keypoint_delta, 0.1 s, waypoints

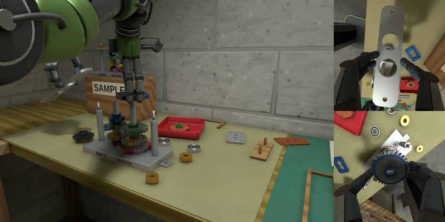R -93 109 589, 0 100 0, 31 0 -95, 74, tips 0 -44 145, 12 49 147, -12 46 147. L -313 96 732, 2 100 -4, 39 3 92, 47, tips 0 32 145, 12 -30 146, -12 -35 146. Base. Camera 286, 0 26 97, 100 2 0

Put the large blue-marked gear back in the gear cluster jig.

R495506500508501485504499515t500539489i500463493m500467494 L500500500495500486506501515t500474492i500517495m500527493 B500500500
